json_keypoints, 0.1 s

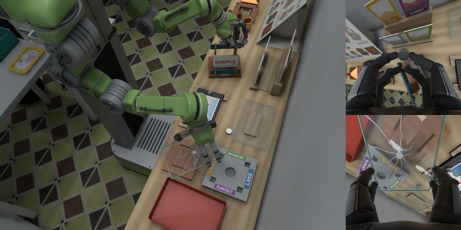R 471 -206 109, 16 1 -99, -66 75 -10, 126, tips 19 -71 147, 18 71 147, -18 71 147, -18 -71 147. L 457 245 191, 50 28 -82, -10 -92 -37, 20, tips 19 18 147, 18 -18 146, -18 -11 144, -18 11 145. Base. Camera 596 -561 986, -28 42 -86, 92 39 -11
{"right": {"points": [452.2, -207.1, 227.0, 519.1, -260.4, 115.7, 422.8, -151.7, 101.4], "thumb": [18.6, -71.0, 147.4], "index": [18.4, 70.9, 147.1], "middle": [-18.4, 70.9, 147.2], "ring": [-18.4, -71.0, 147.4]}, "left": {"points": [397.1, 211.4, 289.5, 454.6, 226.8, 183.4, 458.5, 263.7, 198.4], "thumb": [18.5, 18.1, 146.8], "index": [18.4, -18.0, 146.5], "middle": [-18.4, -10.9, 144.2], "ring": [-18.4, 10.8, 144.8]}, "base": [0.0, 0.0, 0.000]}

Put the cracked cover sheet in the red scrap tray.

{"right": {"points": [465.9, -266.9, 227.0, 522.0, -323.4, 115.9, 456.4, -210.9, 102.6], "thumb": [18.7, -43.4, 152.3], "index": [18.4, 30.4, 152.0], "middle": [-18.4, 28.4, 152.2], "ring": [-18.4, -27.4, 152.4]}, "left": {"points": [397.0, 211.5, 289.5, 455.3, 233.9, 186.3, 457.6, 256.8, 195.6], "thumb": [18.5, 11.6, 144.3], "index": [21.4, -8.5, 143.5], "middle": [-18.4, -8.7, 144.2], "ring": [-18.4, 8.2, 143.3]}}
